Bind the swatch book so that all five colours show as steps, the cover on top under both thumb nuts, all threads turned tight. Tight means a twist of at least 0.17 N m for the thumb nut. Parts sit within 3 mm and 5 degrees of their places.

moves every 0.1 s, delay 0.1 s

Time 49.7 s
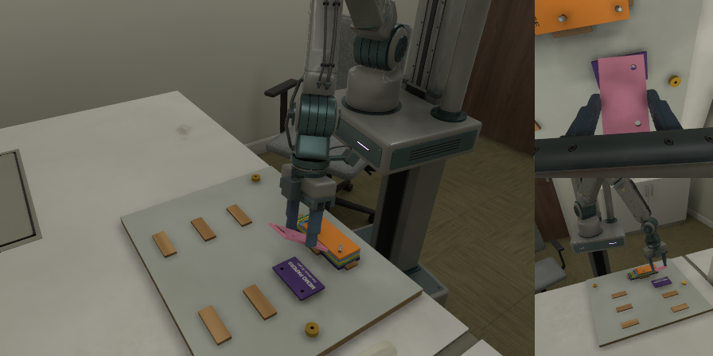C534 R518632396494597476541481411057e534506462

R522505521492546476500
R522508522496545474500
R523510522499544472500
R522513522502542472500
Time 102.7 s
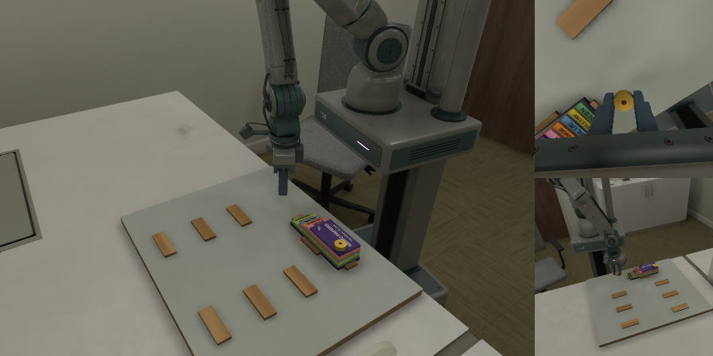C534 R512645451500600500492500600023e506510496

R518494469500448500500
R519495470500448500500
R518495469500448500500
R518494469500448500500
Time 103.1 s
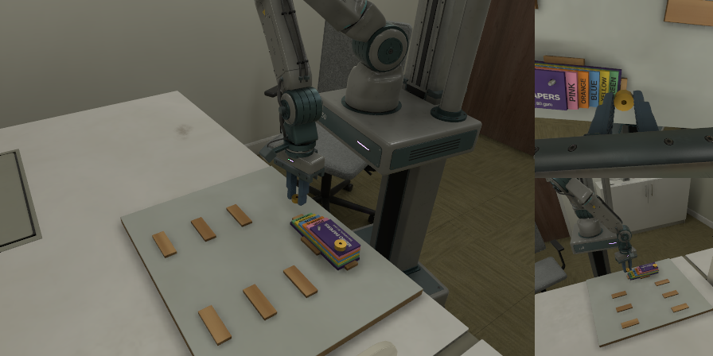C534 R520642438500600500425500567023e503515492

R518494470499448500500e492518487
R517495472499452500500e492518487
R514498477500459500500e494517487
R510500483500471500500e496513488
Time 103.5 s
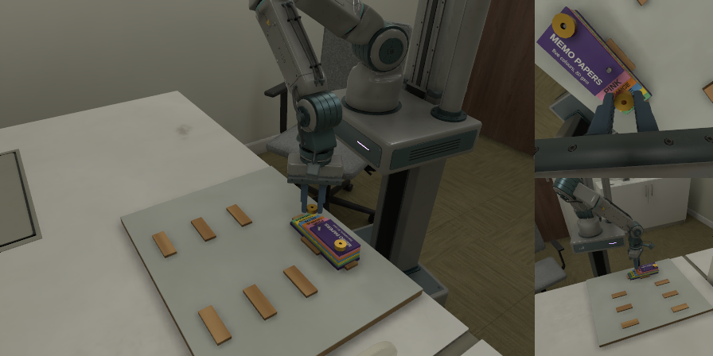C534 R527640426500600500400500501023e499522486

R505502491500484500500
R502502496499494500500
hold
R501500500500500500500
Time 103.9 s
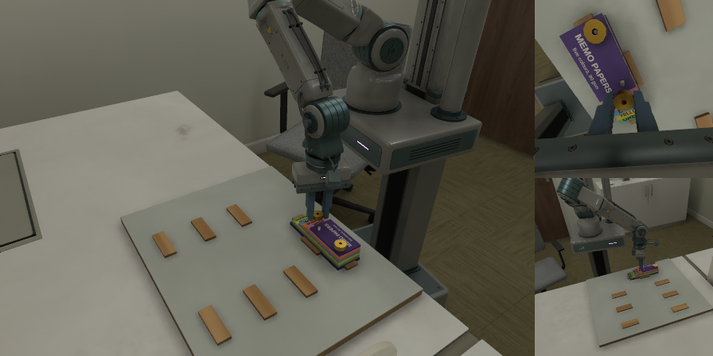C534 R529641422500600500402500479023e498526483

hold
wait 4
R501501496
R502502491
R502503490
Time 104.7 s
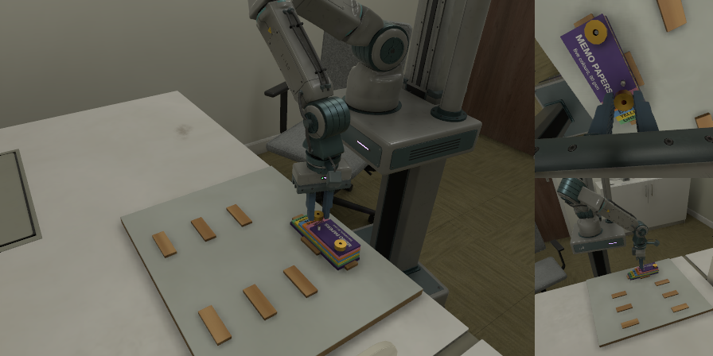C534 R529641421500600500402500479023e498526482

R501503492
R501503497
R500503500
R499503502
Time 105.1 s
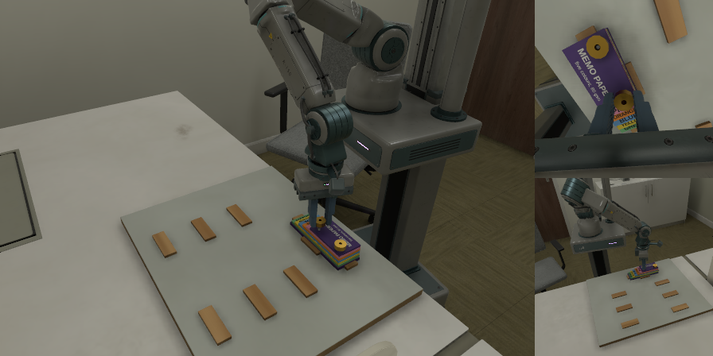C534 R530642418501600500402501479023e499528479

R499504502
R500504501
R501504500
R500503500
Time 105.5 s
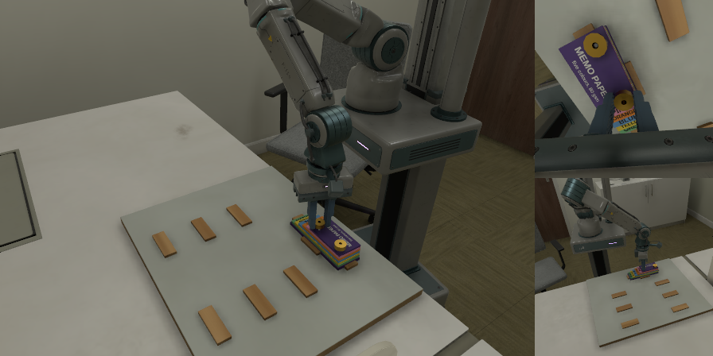C534 R530644419500600500402500480023e498529479

hold
hold
R500500500500523500500
R500500500500546500500
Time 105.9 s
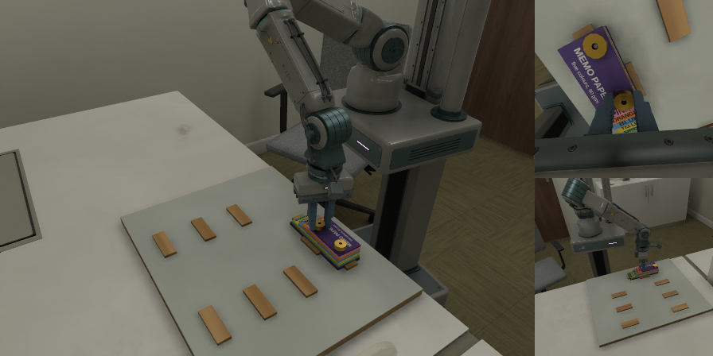C534 R530645418501600500402500480023e498529478

R500500500500556500500e512488493
R500500500500557500500
R500500500500557500500
R500500500500557500500
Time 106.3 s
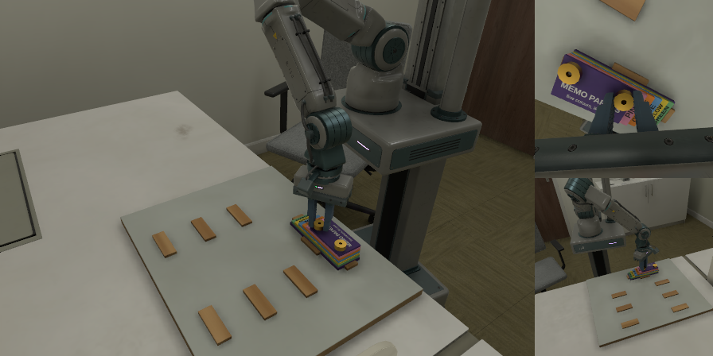C534 R530645419500600500414500551022e503524476

R500500500499557500500
R500500500499557500500
R500500500499557499500
R500500500499557499500e515490493
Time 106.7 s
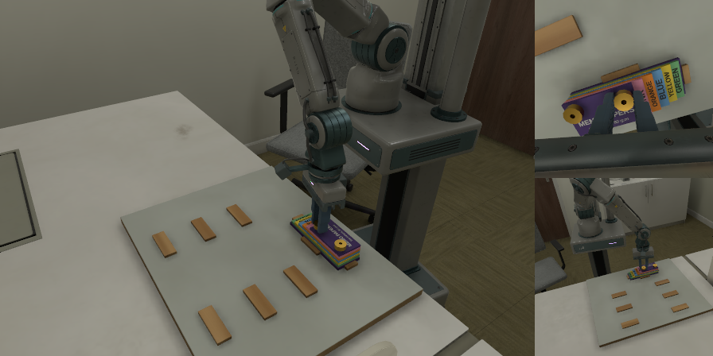C534 R530645419500600500480500598022e510518471

R500500500499558499500
R500500500499558499500
R500500500500557500500
R500500500500557500500
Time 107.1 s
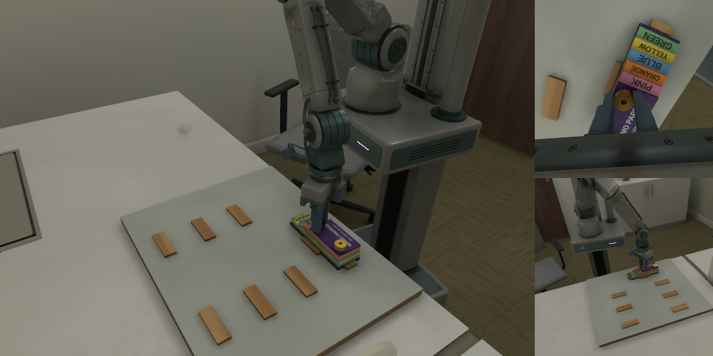C534 R530645419500600500560500580022e518514468

R500500500499557499500
R500500500500557499500
R500500500500557500500
R500500500500557500500
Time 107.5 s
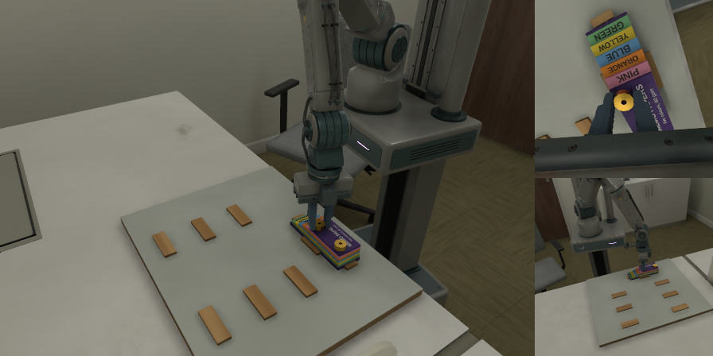C534 R530645419501600500600500510022e526510463

R500500500500557499500
R500500500500557499500
R501500500500557499500
R501500500499557499500
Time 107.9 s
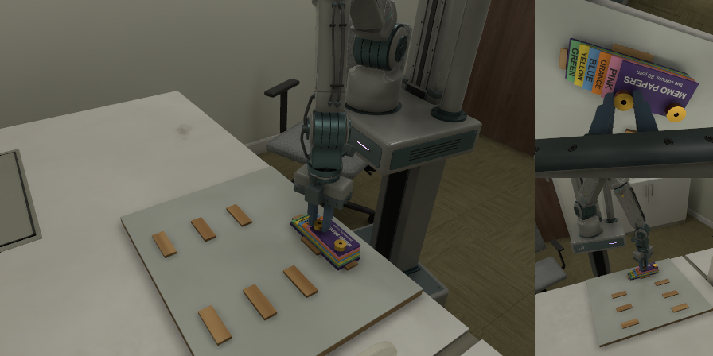C534 R530645419500600500574500432022e535508459

R500500500499557499500
R500500500499557499500
R500500500499557499500e515500493
R500500500499557499500
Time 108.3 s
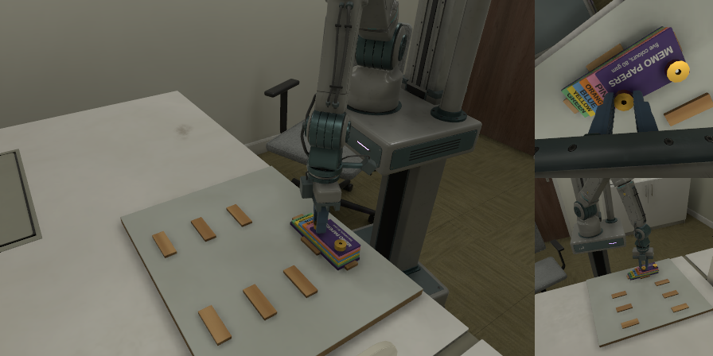C534 R530645419500600500499500400022e543507455

R500500500499557500500e516501493
R500500500500556500500
R500500500500556499500
R500500500500557500500
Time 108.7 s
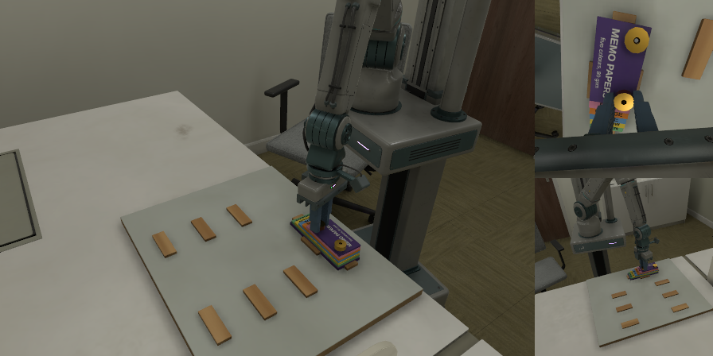C534 R530645419501600500425500434022e550507452

R500500500500557500500
R500500500500557500500
R500500500500557500500e518504492
R500500500500553500500
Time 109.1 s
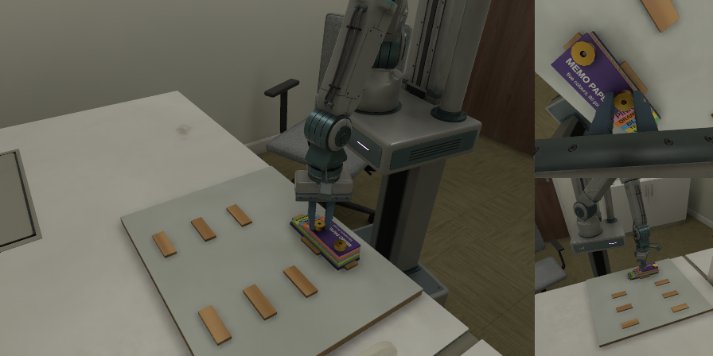C534 R530645419500600500401500511022e559509448

R500500500500534500500
hold
hold
hold
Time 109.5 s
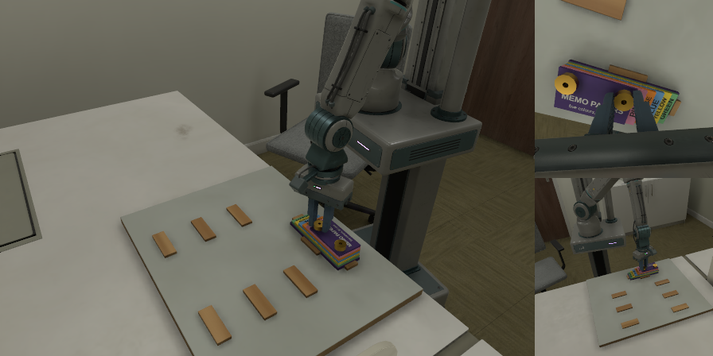C534 R529645419500600500419500559022e564510446

R500500500500477500513
R500500500500454500500
R500500500500444500500
R500500500500443500500
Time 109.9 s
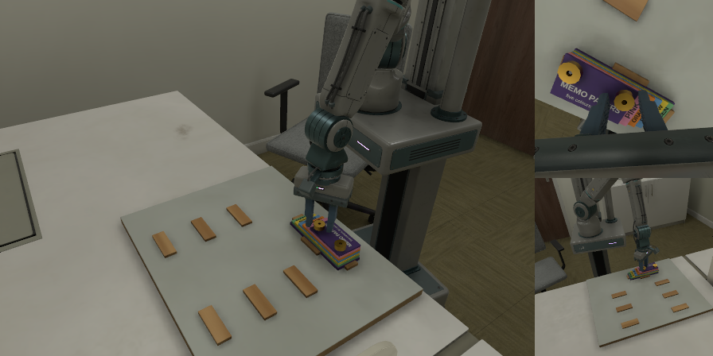C534 R530645419500600500405500530035e560509447

R500500500500443500500
R500500501500443500500
R500499501500444500500
R500499500500444500500
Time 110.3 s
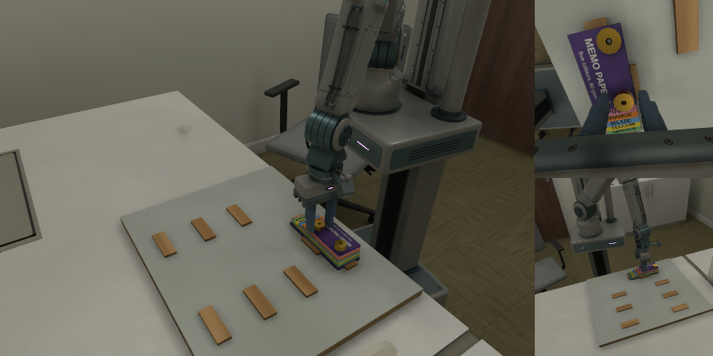C534 R530645419500600500414500449035e552508451

R500500500500443500500
R500500500500443500500
R500500500500444501500
R500500500500444501500
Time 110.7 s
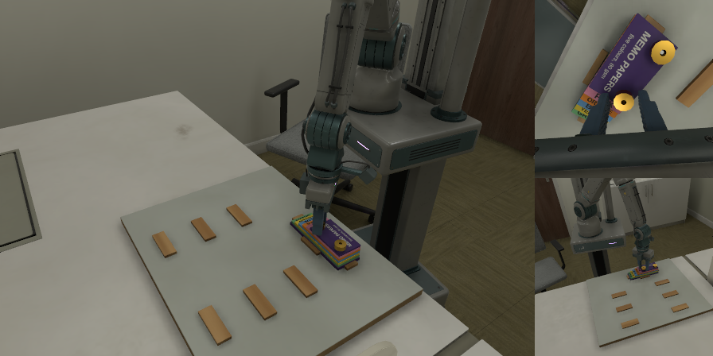C534 R530645419501600500480500402035e545507454

R500500500501444500500e479502510
R500500501501444500500
R499500500500444500500
R500500500500444500500
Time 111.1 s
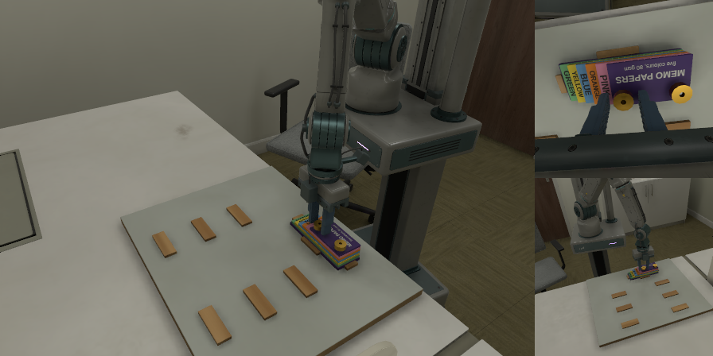C534 R530645419500600500558500419035e537508458

R500500500500444501500
R500500500500443501500
R500500501500443500500
R500500501501444500500
